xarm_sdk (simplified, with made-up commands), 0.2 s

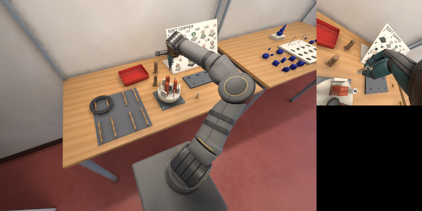R 576 -178 191, 0 0 -100, 88 -48 0, 8, tips 13 29 105, 20 50 105, 6 49 105. Base. Camera 8 130 662, 55 -22 -80, -38 -93 0
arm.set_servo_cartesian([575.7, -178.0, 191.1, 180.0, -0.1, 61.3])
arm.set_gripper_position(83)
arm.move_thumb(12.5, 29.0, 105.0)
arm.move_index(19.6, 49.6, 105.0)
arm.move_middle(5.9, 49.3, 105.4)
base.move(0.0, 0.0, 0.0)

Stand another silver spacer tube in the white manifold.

arm.set_servo_cartesian([555.1, -143.7, 213.8, 180.0, -0.1, 67.3])
arm.set_gripper_position(0)
arm.move_thumb(12.8, 40.4, 101.6)
arm.move_index(18.8, 45.3, 104.0)
arm.move_middle(5.2, 43.0, 102.6)
base.move(0.0, 0.1, 0.0)
